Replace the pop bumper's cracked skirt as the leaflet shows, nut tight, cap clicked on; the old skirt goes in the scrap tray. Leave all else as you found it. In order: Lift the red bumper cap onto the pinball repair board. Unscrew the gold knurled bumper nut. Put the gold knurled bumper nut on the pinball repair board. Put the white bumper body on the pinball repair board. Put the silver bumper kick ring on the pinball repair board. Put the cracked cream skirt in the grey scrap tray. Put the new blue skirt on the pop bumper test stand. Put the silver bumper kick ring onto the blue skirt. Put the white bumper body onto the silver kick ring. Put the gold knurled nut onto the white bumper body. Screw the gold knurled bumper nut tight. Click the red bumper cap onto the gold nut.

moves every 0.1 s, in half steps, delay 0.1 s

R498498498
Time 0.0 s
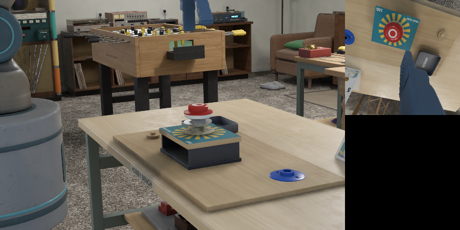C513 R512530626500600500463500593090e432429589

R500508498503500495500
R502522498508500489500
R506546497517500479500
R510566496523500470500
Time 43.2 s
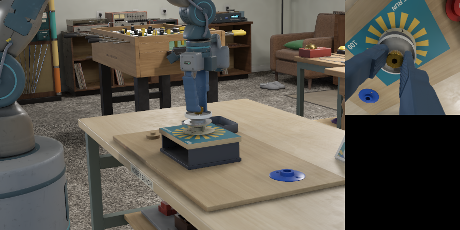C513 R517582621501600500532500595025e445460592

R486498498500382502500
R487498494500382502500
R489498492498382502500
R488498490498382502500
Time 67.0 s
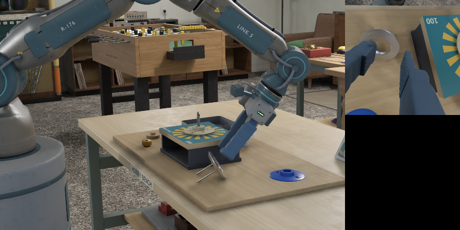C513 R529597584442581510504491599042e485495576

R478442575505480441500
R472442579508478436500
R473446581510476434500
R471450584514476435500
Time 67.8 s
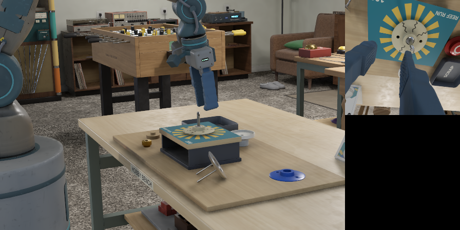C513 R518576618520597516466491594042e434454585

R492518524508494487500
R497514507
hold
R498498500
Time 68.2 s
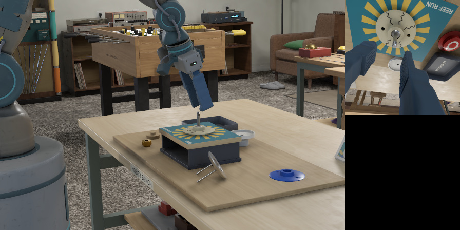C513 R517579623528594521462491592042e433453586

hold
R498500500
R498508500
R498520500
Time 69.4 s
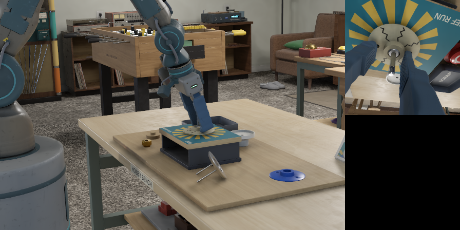C513 R517593622528594521462491592042e442458589

R498498498
hold
hold
R498498500
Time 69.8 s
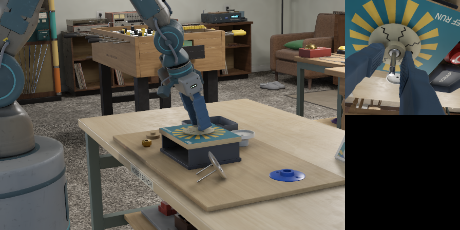C513 R517593622529594521462491592030e442458589

hold
hold
R498482500
R498464500
R498442498
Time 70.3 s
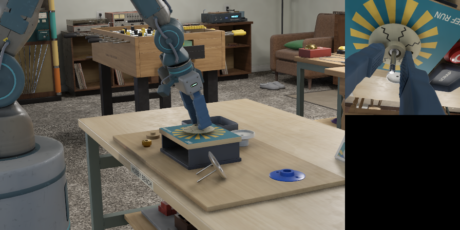C513 R517591622528594521462491592030e442457589

R498430500
R501430506
R503442520500498500500
R508468549500494500500
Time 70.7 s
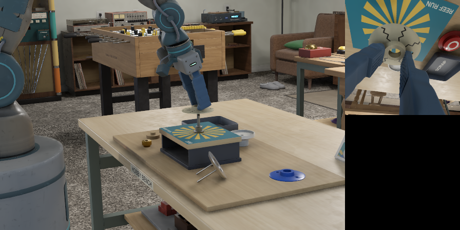C513 R517578623529593521462491592030e433453586

R512492577500490502500
R515512595500486500500
R514522601502484500500
R512530601504484499500
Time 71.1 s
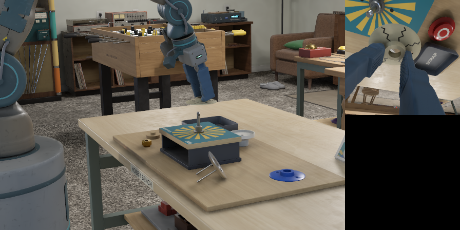C513 R520578642526594523454491588030e438457594

R514534601504482499500
R514536601504482499500
R514538601502482500500
R514540599502482498500
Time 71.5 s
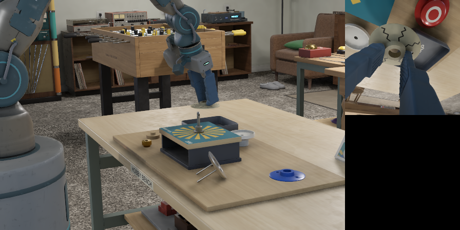C513 R523586663522594527443490582030e447465606

R514542597504482497500
R513542593504486499500
R513542583502488500500
R510536561502492500500
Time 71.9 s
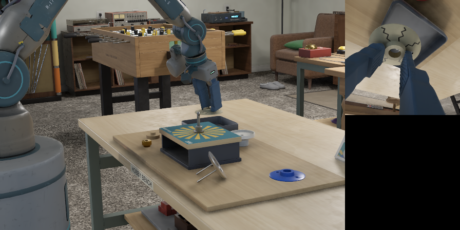C513 R526595683520594529435490575030e454476617

R506528538
R502514514504498497500
hold
hold
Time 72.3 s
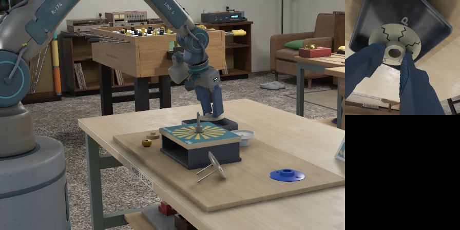C513 R527599688520593531433490574030e456479621

R500496498
hold
hold
R499496496
hold
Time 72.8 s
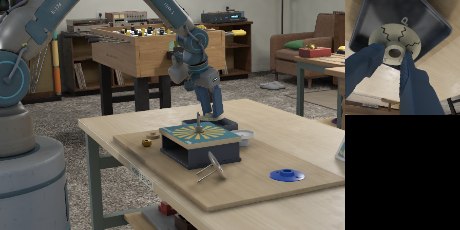C513 R527599688520593531433490574030e456479621

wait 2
R497500496
R495506497500500502500
R495516497
R498524498
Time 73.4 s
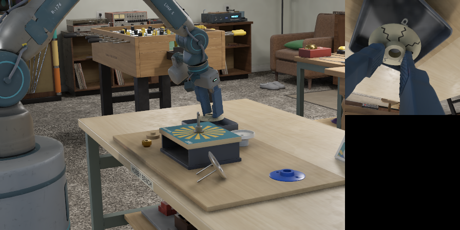C513 R527600688519593531433490574030e456480621

R498530498
R498532498
R497526496
R499518496
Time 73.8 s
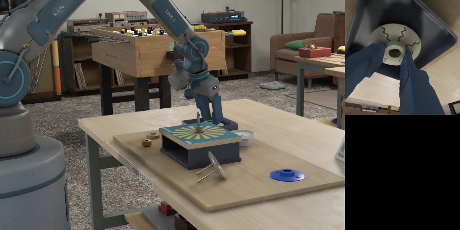C513 R527607688519593531433489574030e459484623

hold
R500500498500500500510
R498498498500500500507
hold
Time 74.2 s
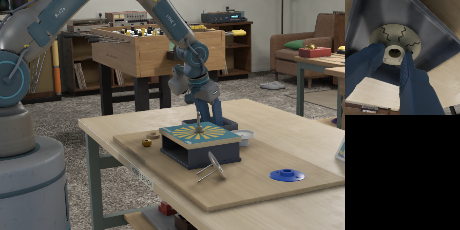C513 R527609688519593531433489574035e459484623

hold
hold
hold
R498480500
R496460501500500500505
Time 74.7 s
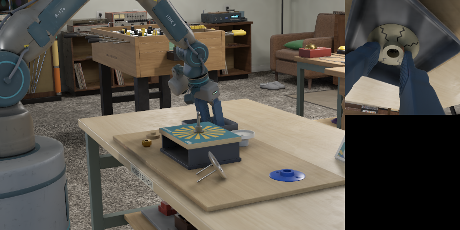C513 R526608688519593530433489574037e459484623

R498442500
R501438492
R511452468500502500500
R520474438
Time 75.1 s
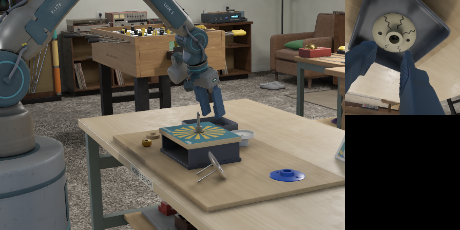C513 R527598687519593530433490574042e456479621

R530490412500506500500
R534494397500508500500
R535496389500510500500
R536500387500510500500
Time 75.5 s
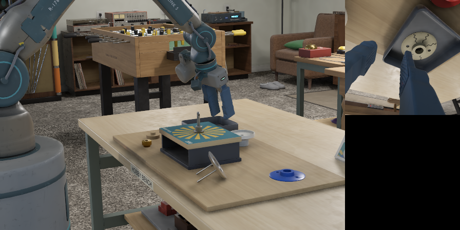C513 R534596666521593530437489577042e458474609

R539502388498510500500
R537502389498510500500
R537502389498512500500
R537502389498514498500
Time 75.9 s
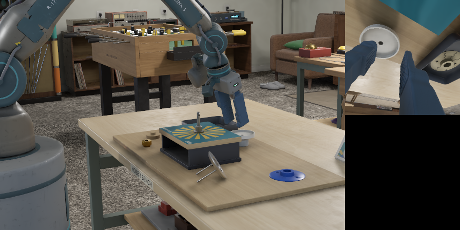C513 R541597646522593528442489581042e461473601

R537504391498514498500
R537504391498512500500
R537504389498512500500
R537504389500512500500
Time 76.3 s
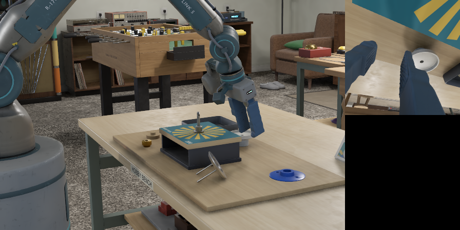C513 R551598620525594525451490587042e465473589

R535506391500512498500
R537508391498512498500
R537508393498510500500
R537508393498510500500
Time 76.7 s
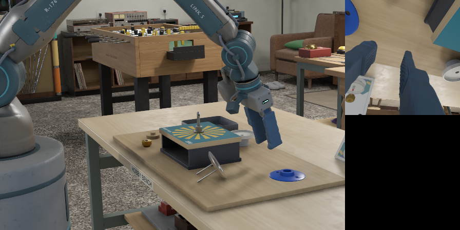C513 R559600597527594523458490590042e470476578

R534512397498508498500
R530514408498506498500
R520518436498504500500
R511520466
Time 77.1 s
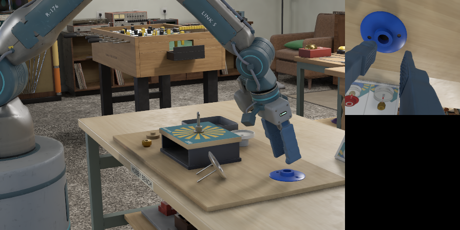C513 R565604579528594521462490592042e475481569

R502514489
R498504498500502498500
hold
hold
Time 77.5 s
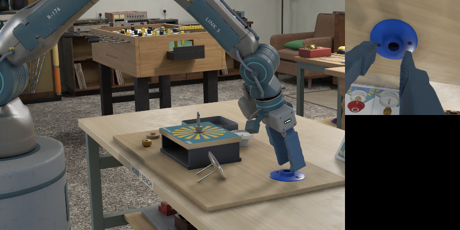C513 R566606577528594521463490592042e476483568

hold
hold
R496496503
R497496505
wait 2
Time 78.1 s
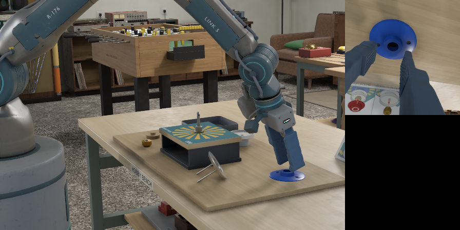C513 R566606577528594521463491592042e475482569

hold
R498502500
R500506498
R502510498
R502512498
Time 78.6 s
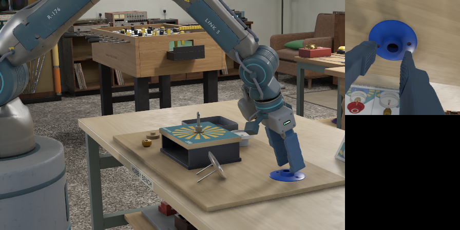C513 R566607577528594521463490592042e476483568

R500512498
R498512498
hold
hold
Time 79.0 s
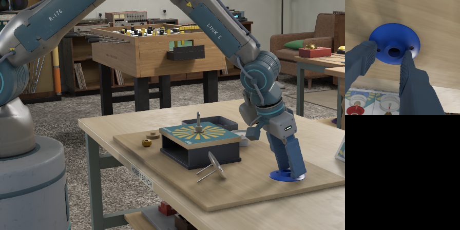C513 R566610577528594521463491592042e478485568

R498498500
hold
R498498500500500500479
hold
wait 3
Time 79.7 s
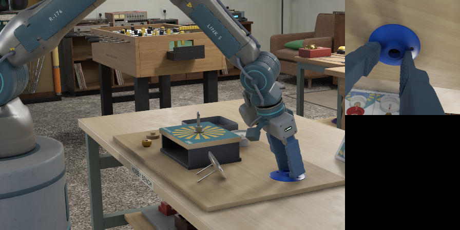C513 R566610577528594521463491592030e478485568

hold
R496496503
R494484503
R491466508500502500500
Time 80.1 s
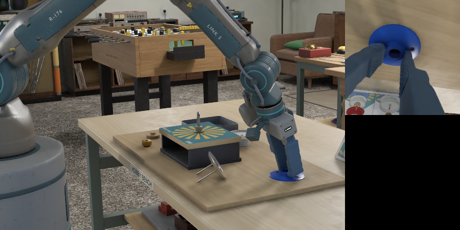C513 R566609577528594521463490592030e477484568

R475448522500504500500
R458438539500508500500
R442436554500510500500
R435438559500512500500
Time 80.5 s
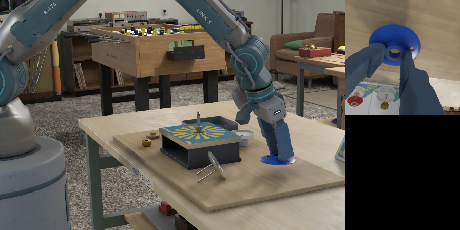C513 R560600582529594520467490594030e471478571

R433444563500514500500
R431446564500516502500
R431446564500516502500
R429448564502516502500
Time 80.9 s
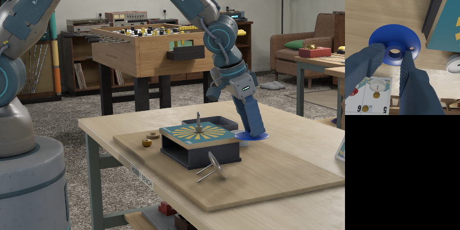C513 R545587597532594516479490597030e454463579

R429450564502516502500
R430452566500516502500
R428456566500514502500
R428462566500512500500
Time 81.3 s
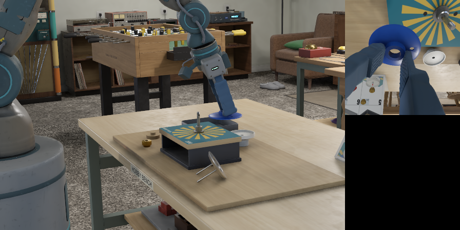C513 R531578610533594513490490599030e439455584

R433476560502510500500
R444490552502508502500
R463508534502506502500
R481520517
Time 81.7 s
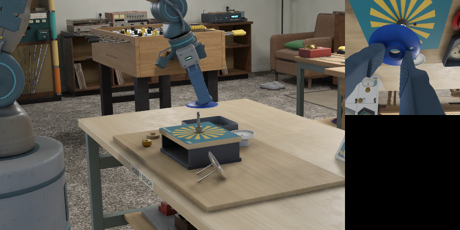C513 R519575621534593511496489599030e431453587

R493516505
hold
R498498498
hold
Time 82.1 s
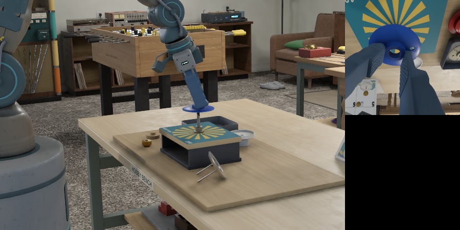C513 R518578622533593512496489599030e432453587

hold
hold
R500498498
hold
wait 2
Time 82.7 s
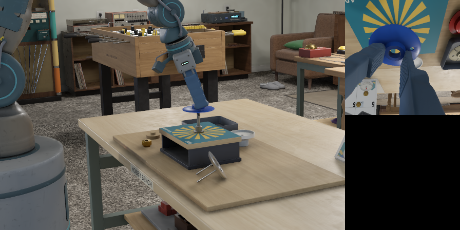C513 R519578621533593512496489599030e432453587

R498504500500502500500
R498514500
R498532500
R500544500
R498548500
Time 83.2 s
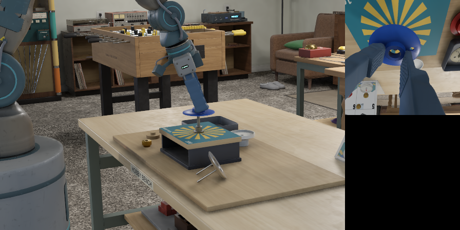C513 R519581622533594512497489599030e434454588

R498542498
R496534499
R498524498
hold
